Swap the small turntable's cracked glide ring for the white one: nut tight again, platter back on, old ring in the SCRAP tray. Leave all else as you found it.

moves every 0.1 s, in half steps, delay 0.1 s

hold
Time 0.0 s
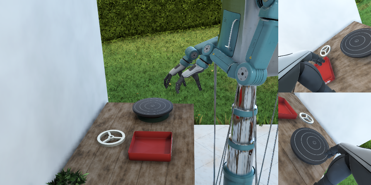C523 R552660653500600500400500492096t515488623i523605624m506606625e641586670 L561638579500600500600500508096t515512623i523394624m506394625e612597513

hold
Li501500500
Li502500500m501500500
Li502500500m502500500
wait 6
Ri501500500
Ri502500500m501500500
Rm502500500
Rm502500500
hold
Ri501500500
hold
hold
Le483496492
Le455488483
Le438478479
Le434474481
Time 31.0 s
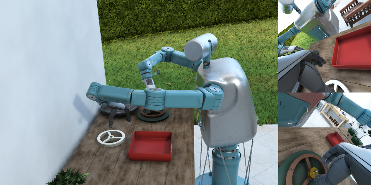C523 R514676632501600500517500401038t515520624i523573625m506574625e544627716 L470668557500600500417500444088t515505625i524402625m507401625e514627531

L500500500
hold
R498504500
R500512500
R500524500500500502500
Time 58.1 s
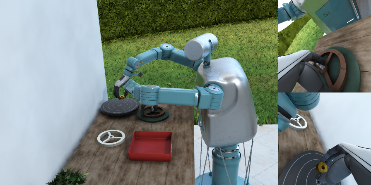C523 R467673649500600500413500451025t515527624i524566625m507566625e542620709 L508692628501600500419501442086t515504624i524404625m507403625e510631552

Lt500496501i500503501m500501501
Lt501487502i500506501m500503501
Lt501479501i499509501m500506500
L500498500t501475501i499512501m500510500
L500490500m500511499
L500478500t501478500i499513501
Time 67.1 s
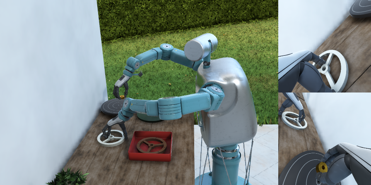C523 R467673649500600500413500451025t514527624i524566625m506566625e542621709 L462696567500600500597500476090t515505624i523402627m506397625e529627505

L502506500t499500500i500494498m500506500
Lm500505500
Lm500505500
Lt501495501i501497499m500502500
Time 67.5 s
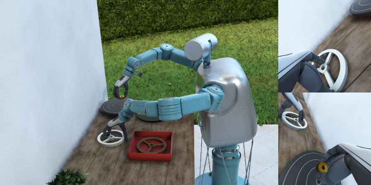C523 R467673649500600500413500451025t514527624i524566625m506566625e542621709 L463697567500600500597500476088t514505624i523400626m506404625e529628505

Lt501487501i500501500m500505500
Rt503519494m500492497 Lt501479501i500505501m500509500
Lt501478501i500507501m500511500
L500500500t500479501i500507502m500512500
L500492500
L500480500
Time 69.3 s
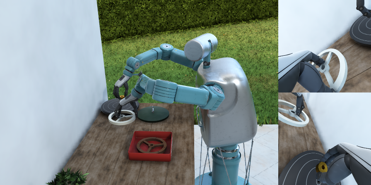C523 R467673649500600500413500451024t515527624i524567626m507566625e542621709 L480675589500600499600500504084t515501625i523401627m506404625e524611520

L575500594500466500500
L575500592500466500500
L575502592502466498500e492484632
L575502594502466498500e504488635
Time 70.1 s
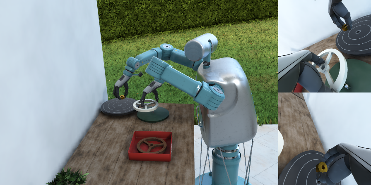C523 R467673649500600500413500451024t515527624i524567626m507566625e542621709 L512675628500600499585500552084t515501625i523401627m506404625e521605574

L532514540500486500500e501540550
L514518518502494500500
L504514504
hold
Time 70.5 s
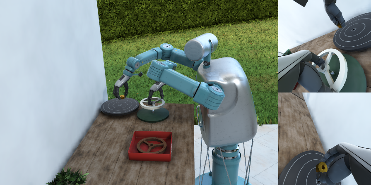C523 R467673649500600500413500451024t515527624i524567626m507566625e542620709 L520677637500600499578501562083t515501625i523401627m506404625e522613586

hold
hold
L498508498
L498520498e490526501
L500530500e485544505
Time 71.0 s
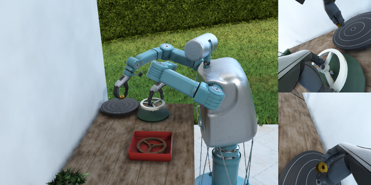C523 R467673649500600500413500451024t515527624i524567626m507566625e542620709 L520679637500600500578500562083t515501625i523401627m506404625e521614586

L500534500
L500532500
L500530500e492530501
L500524500e492532501
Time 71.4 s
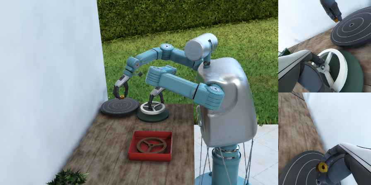C523 R467673649500600500413500451024t515527624i524567626m507566625e542620709 L520686637500600500578500562083t515501625i523401627m506404625e519621586

L500522500t500485501i499505501m500509500e494528501
L500518500t500495500i500502500m500503500e496520502
L500516500t500501500i500499500m500499500
L500510500t500501500i500498500m500499500
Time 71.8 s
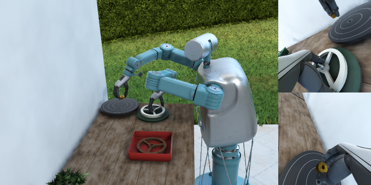C523 R467673649500600500413500451024t515527624i524567626m507566625e542621709 L520691637500600500578500562084t515502624i523402627m506404625e518627587

Lt500501501m500498500
Lt500502500m500498500
Lt500507499i500499500m500493500
Lt500508498i500496499m500491500
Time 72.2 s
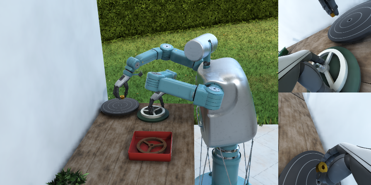C523 R467673649500600500413500451024t515527624i524567626m507566625e542621709 L520692637500600500578500562089t515505625i523400626m506402625e517627587

Rt501518494i498488496 Li501494498m500490500
Lm500493500
Lt501501500m500496500
hold
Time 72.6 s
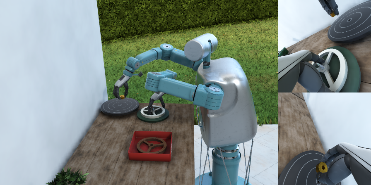C523 R467673649500600500413500451025t515527624i523566625m507566625e542621709 L520692637500600500578500562096t514512623i524396625m507391625e517628587

hold
Lm500500499
L500494500
L500484500m500502500
L500468500m500503500
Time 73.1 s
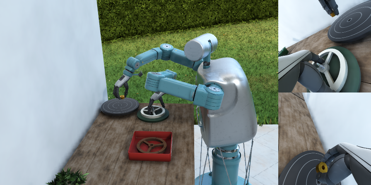C523 R467673649500600500413500451025t515527624i523566625m507566625e542621709 L520692637500600500578500562096t515512623i524396625m507391625e517627587

L500450500m500503501
L496434498
L489422491e510438479
L467434472t500495501i500505500m500506500e506432458
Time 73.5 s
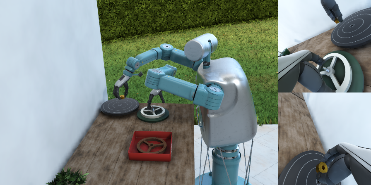C523 R467673649500600500413500451025t515527624i523566625m507566625e542621709 L520684637500600500578500562096t515512623i524396625m506393625e518622585

L435460445t500489502i500511501m500511500e495448429
L411484424t500488501i500510500m500511500e497450417
L402490417t500487500i500506499m500512500e499458413
L404492418t499490500i500506499m500512500e495480411
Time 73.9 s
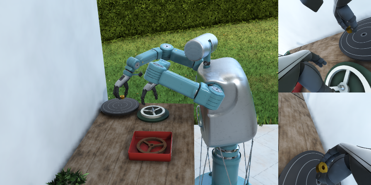C523 R467673649500600500413500451025t515527624i523566625m507566625e542620709 L507672626500600500578500562083t516503625i524407627m506403625e518610572

L402494417t499489500i500510500m500512500e493498415
L402494415t500488500i500510500m500512500
L402492415t500489500i500510500m500512500
L402494417t500491500i500510500m500505500
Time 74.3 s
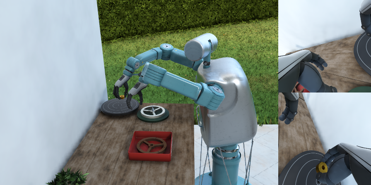C523 R467673649500600500413500451025t514527624i523566625m507566625e542620709 L486671609500600500578500562057t515489625i524417626m506418626e517608554

L402494417t500498500i500505500m500505500
L404494418t500498500i500504500
L406494418i500502499
L411494424t501492499i500506499m500504499
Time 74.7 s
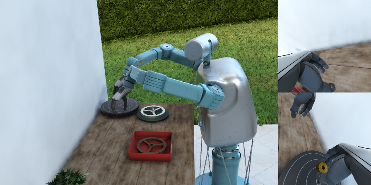C523 R467673649500600500413500451025t514527624i523566625m507566625e542620709 L465669592501600500578499562042t515482625i524425626m506426626e516612542

L424494436t500498500i500502500m500501500
L445496452i500499500m500499500
Rt503519495 L465498470
R506500499 L480498484
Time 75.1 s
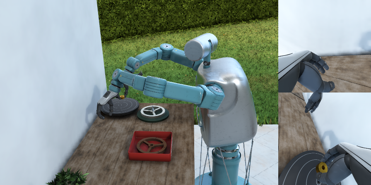C523 R467673649500600500413500451025t514527624i523566625m507566625e542620709 L449668578501600500578499562036t515478624i524428625m506428625e516616537

R515500495
R529498491
R548500483
R569502475
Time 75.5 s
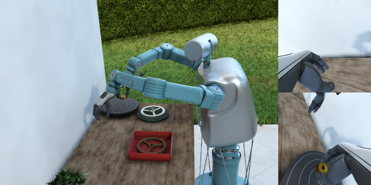C523 R470673648500600500413500451025t515527624i523566625m507566625e543619710 L447668576500600500578500562038t515479625i524427625m506427625e516616537

R585500471e524470521
R596502468e525466515
R600502466
R600502464
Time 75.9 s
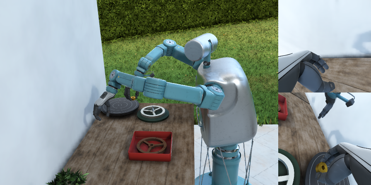C523 R484673643499600500413500451025t515527624i523566625m507566625e548614714 L447668576500600500578500562038t515479625i524427625m506427625e516616537

R598500464
R590506469
R573514475
R548520483
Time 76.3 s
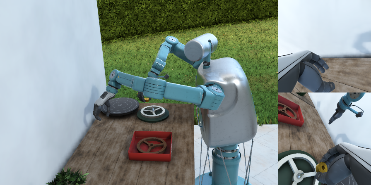C523 R505673635499600500413499451025t515527624i523566625m507566625e551610715 L447668576500600500578500562038t515479625i524427625m506427625e516616537

R523522490
R508518497
hold
hold
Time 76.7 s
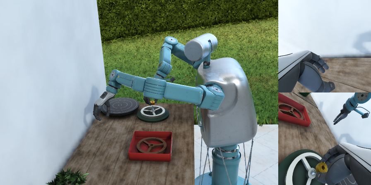C523 R514678632500600500413500451025t515527624i523566625m507566625e549611714 L447668576500600500578500562038t515479625i524427625m506427625e516616537

hold
R498510500
R498520500498500498500
R498528500t501519495i499489497e492512497
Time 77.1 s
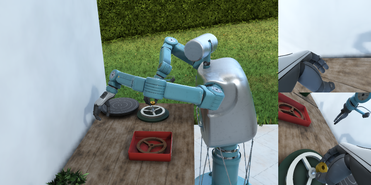C523 R514679632500600500413500451025t515527624i523566625m507566625e549611714 L447668576500600500578500562038t515479625i524427625m506427625e516616537

R498528502
R500526500
R500524500
R500518500
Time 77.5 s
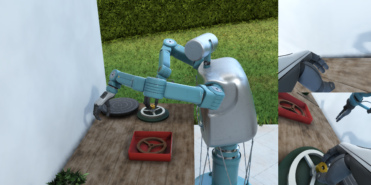C523 R514684632501600500413500451025t515527624i524566625m507566625e547614714 L447668576500600500578500562038t515479625i524427625m506427625e516616537

R500512500
R500506500
hold
hold
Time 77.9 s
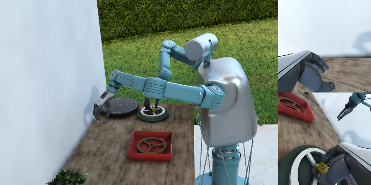C523 R514687632501600500413500451025t515526624i524566625m507566625e546616714 L447668576500600500578500562038t515479625i524427625m506427625e516616537

R498502500500524500500
R498502500500550500500
R498502500502580500500e468486436
R498502500502602500500
